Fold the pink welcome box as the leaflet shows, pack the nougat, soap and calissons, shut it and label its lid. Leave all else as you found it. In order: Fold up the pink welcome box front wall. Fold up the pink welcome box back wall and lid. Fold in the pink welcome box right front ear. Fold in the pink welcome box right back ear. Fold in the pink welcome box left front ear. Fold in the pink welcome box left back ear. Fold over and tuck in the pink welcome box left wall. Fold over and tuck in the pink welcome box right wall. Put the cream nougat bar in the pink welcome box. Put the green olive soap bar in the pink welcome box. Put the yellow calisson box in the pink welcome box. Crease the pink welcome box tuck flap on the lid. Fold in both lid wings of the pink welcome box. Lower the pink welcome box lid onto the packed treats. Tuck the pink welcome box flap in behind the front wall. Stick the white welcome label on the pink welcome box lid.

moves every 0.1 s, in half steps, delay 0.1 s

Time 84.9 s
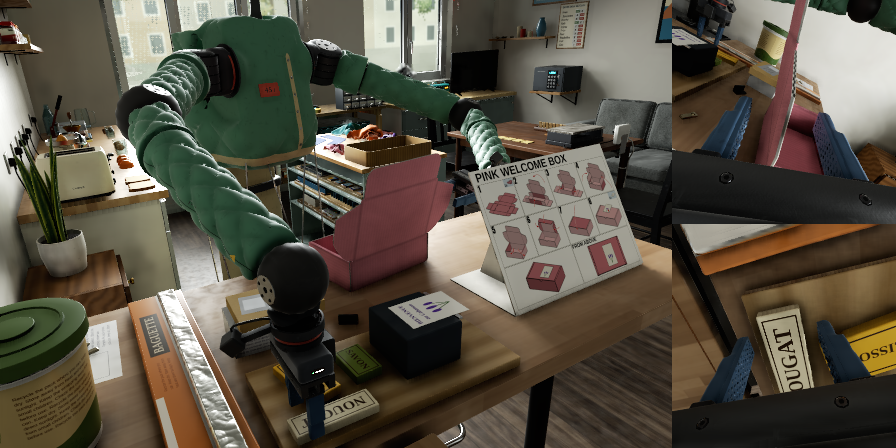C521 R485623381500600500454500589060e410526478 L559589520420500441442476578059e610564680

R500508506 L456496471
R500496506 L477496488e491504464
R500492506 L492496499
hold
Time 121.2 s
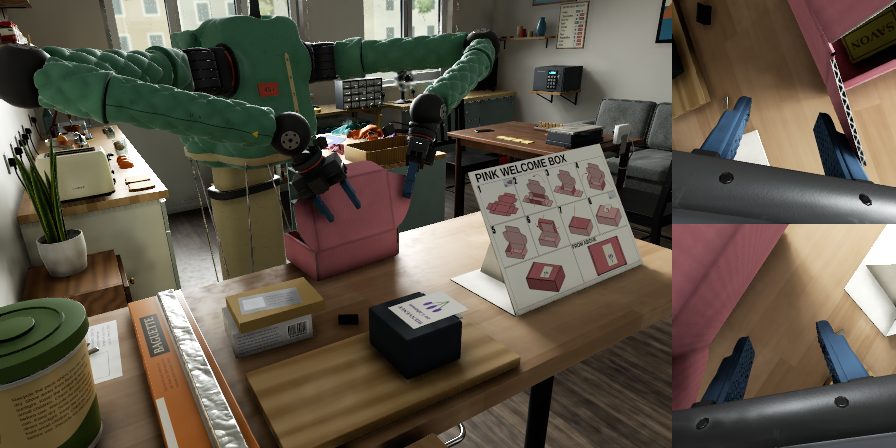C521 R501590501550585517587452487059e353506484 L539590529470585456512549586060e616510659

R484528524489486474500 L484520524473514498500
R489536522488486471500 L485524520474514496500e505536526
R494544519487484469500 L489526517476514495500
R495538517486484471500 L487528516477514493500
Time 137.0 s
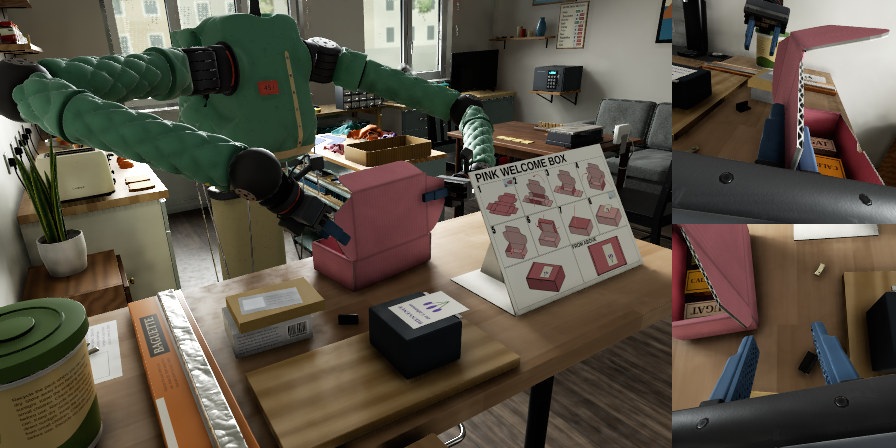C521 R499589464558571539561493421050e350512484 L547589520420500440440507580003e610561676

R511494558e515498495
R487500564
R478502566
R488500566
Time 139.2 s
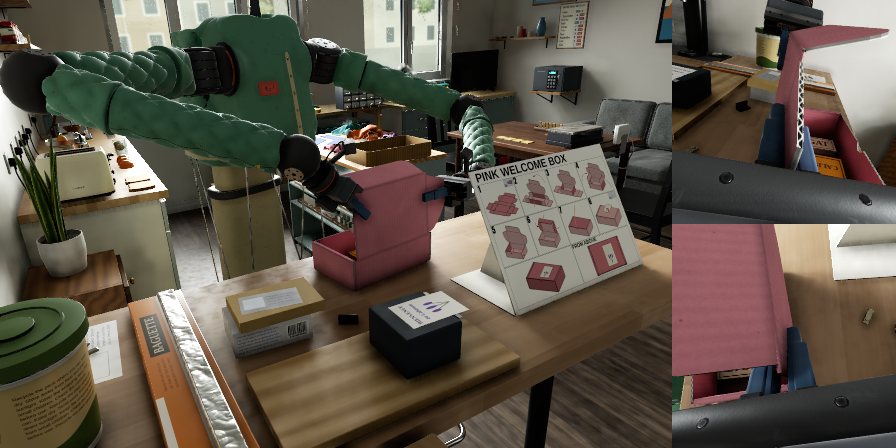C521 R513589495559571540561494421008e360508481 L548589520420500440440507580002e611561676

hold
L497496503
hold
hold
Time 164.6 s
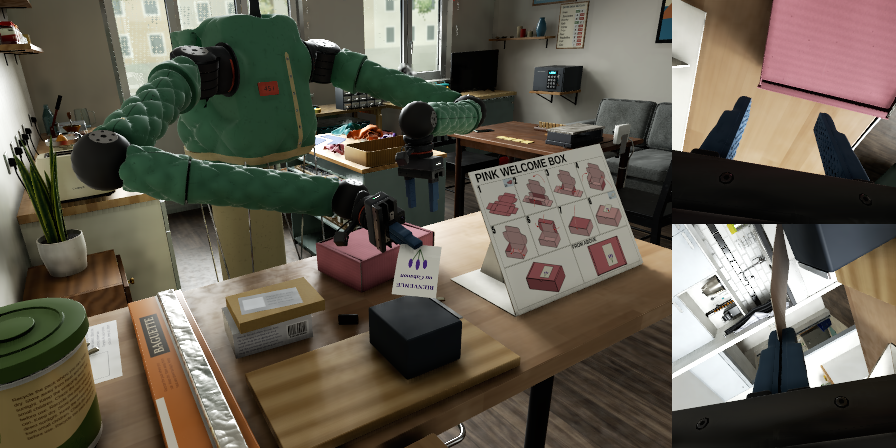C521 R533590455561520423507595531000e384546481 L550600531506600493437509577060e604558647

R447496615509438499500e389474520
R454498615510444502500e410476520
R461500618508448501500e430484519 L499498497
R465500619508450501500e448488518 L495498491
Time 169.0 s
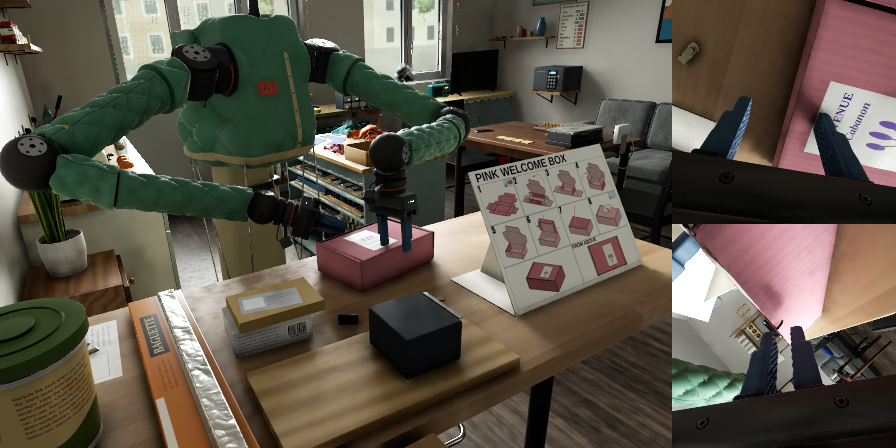C521 R502614536594534506466584542014e340549494 L530612500505600494437508577060e584563616

R503510497 L477504530
R503502499 L471506540
L468506543
L468506541
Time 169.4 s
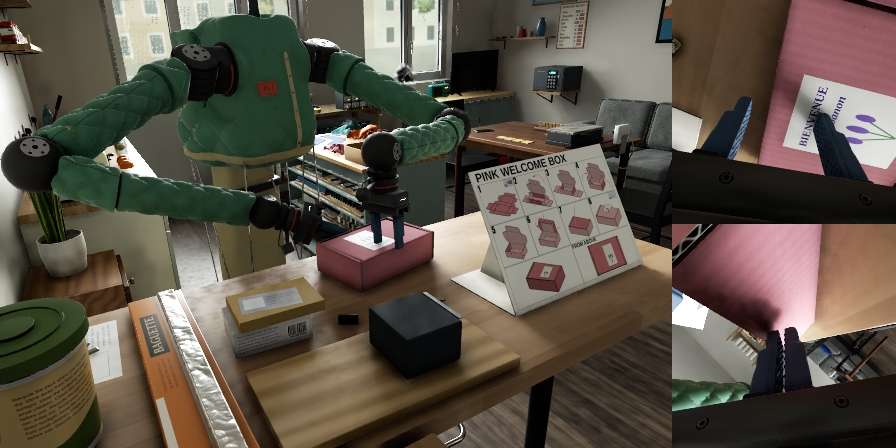C521 R502617536593536508464582544004e341549493 L524612506506600493437509577060e586564619

L468508541
L470508542
R503498499500500500500 L468508543
L468508543
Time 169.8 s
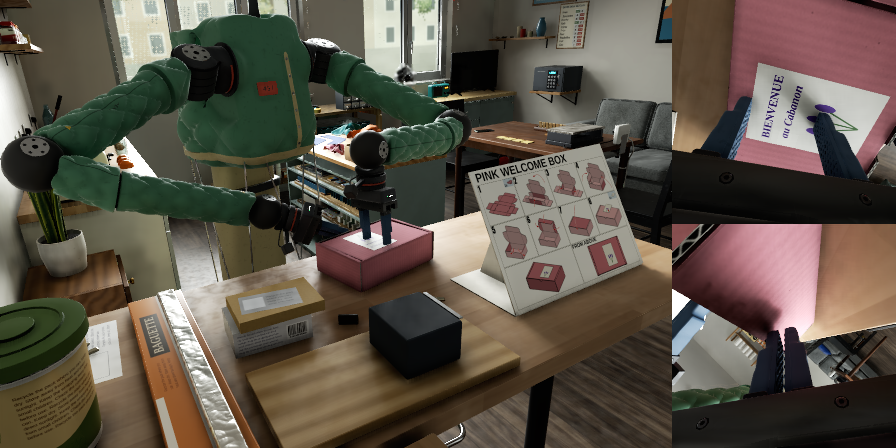C521 R502617536593536508464582544004e341549493 L519612513506600493437509577059e586566621

L471506540
R502498501 L482496529
R499496504 L496480520500502500527
R488488508 L530454523498508499500
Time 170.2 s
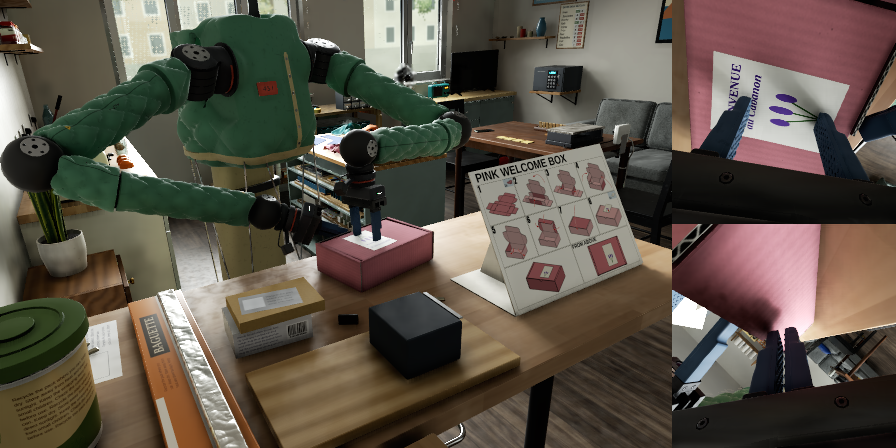C521 R502617536593536509464582544004e341549493 L514612519506600493437509577060e587567623

R475474509 L561436535496514500540
R458444492500502500500 L577428550494518500540
R446418468500504500540 L580430563494520498524e555466572
R442418440498516499540e429426525 L578438579494520498500
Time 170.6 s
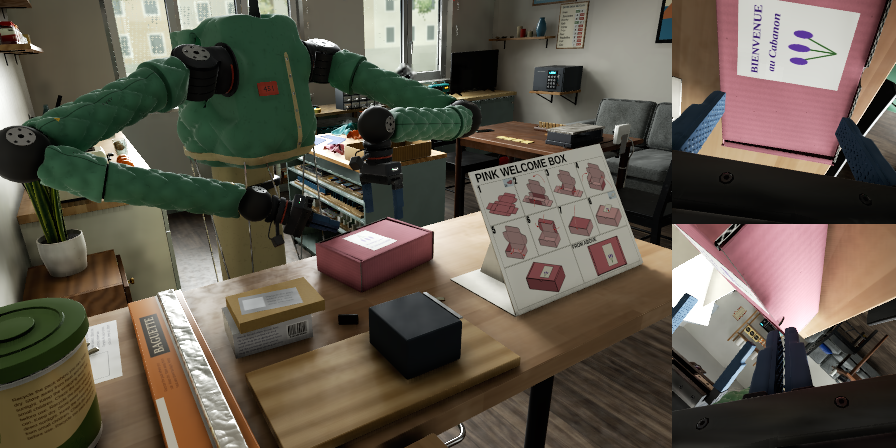C521 R495608534593537507464582545004e335544495 L528599528506599489446512583110e597560633

R445434417500526500540 L571454591494520498500
R446442403500532500540 L573460596494520498500
R447446401500536500540 L573460596496520499500
R459456421500530500540 L563464586496518499500
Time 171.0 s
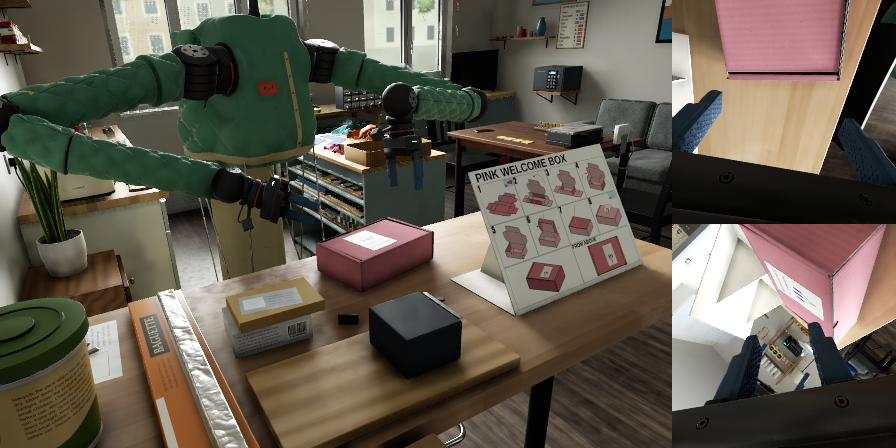C521 R483594515592537489474582551055e318529502 L543589547505598483460517590110e609553657

R471468443500522500540 L551472570496514499500
R484484470500512500525 L529484540498508499500
hold
L500498500
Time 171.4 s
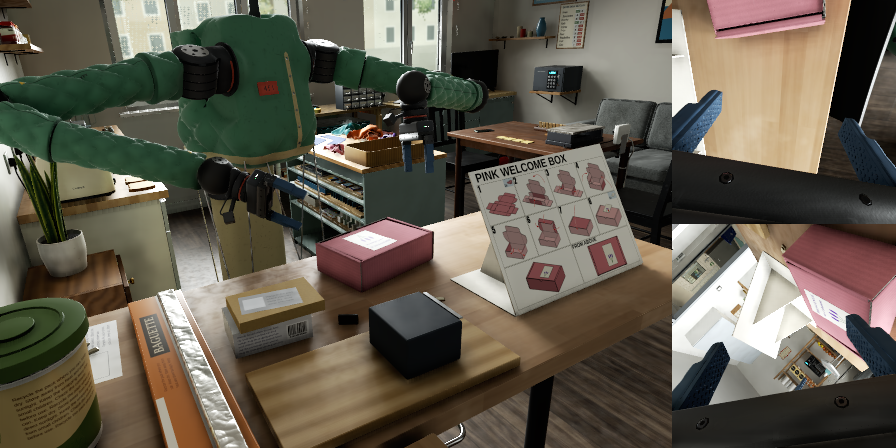C521 R477589504590537476481582554110e310524507 L552584559504598480468520593110e615548676

hold
R500496504
hold
L499496508
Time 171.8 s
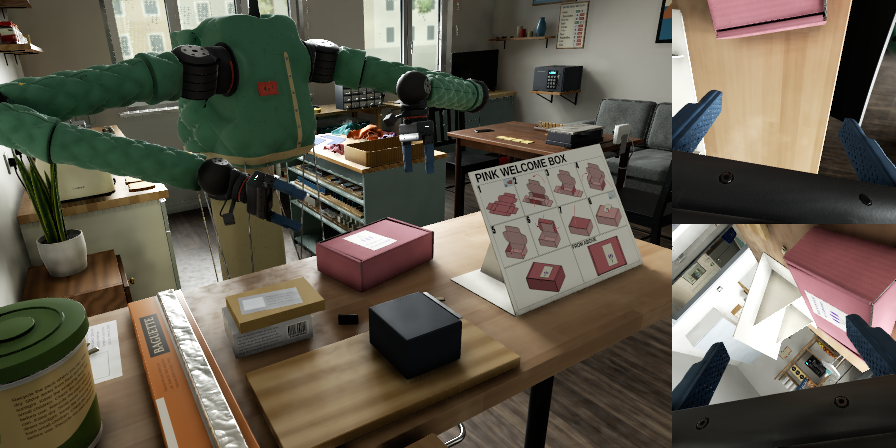C521 R478589504590537476481582555110e310524507 L552584559505598481468519593110e615548676

hold
L500498504
hold
hold
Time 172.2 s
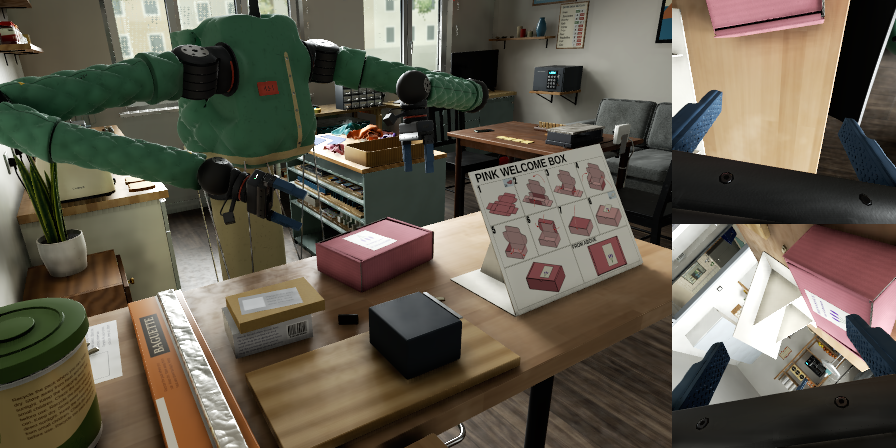C521 R478589504590537476481582554110e310524507 L552584560505598481468519593110e615548677

hold
hold
hold
hold
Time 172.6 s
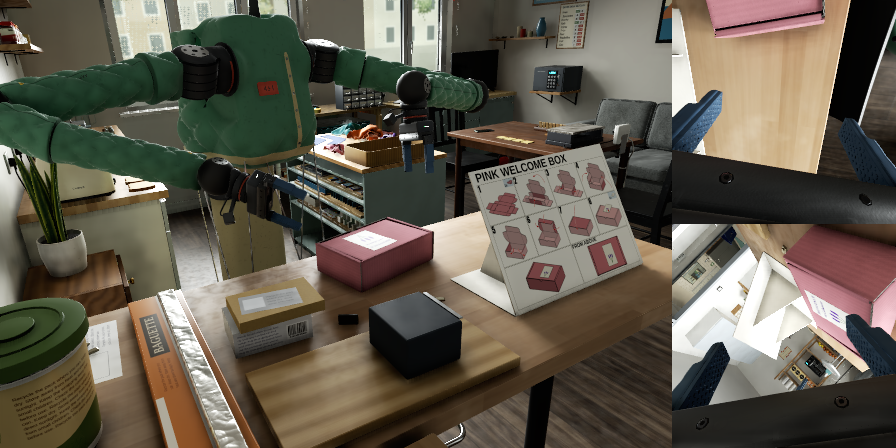C521 R478589504590537476481582555110e310524507 L552584560505598481468519593110e615548677

hold
hold
hold
hold
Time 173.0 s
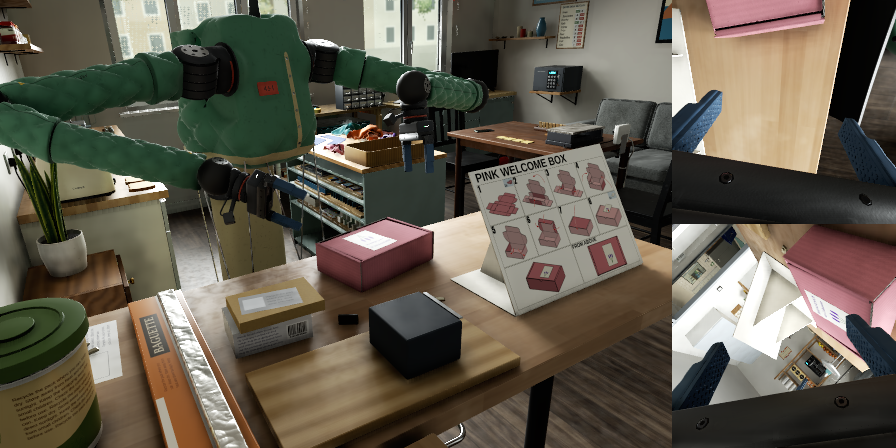C521 R478589504590537476481582555110e310524507 L552584560505598481468519593110e615548677

done
